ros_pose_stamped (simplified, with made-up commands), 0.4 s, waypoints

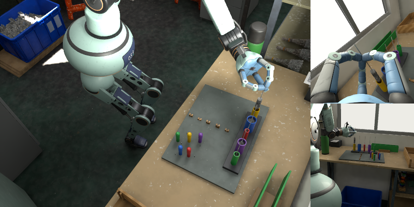R 624 -274 205, 54 -84 -1, -44 -27 -86, 0, tips 0 -8 132, 7 4 132, -7 4 132. Base. Camera 498 -890 905, -23 55 -80, 96 28 -8
pose: {position: {x: 0.6242, y: -0.2736, z: 0.2054}, orientation: {x: -0.378, y: 0.604, z: -0.702, w: 0.012}}
gripper: {position: 0.0001}
thumb: {thumb_x: 0.0000, thumb_y: -0.0077, thumb_z: 0.1321}
index: {index_x: 0.0073, index_y: 0.0041, index_z: 0.1319}
middle: {middle_x: -0.0071, middle_y: 0.0040, middle_z: 0.1322}
base: {forward: 0.0000, left: 0.0000, turn_left: 0.000}

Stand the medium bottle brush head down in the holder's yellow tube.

pose: {position: {x: 0.6242, y: -0.2740, z: 0.1707}, orientation: {x: -0.377, y: 0.604, z: -0.702, w: 0.012}}
gripper: {position: 0.0000}
thumb: {thumb_x: 0.0000, thumb_y: -0.0047, thumb_z: 0.1303}
index: {index_x: 0.0035, index_y: 0.0018, index_z: 0.1289}
middle: {middle_x: -0.0029, middle_y: 0.0014, middle_z: 0.1292}
base: {forward: 0.0001, left: 0.0001, turn_left: 0.000}
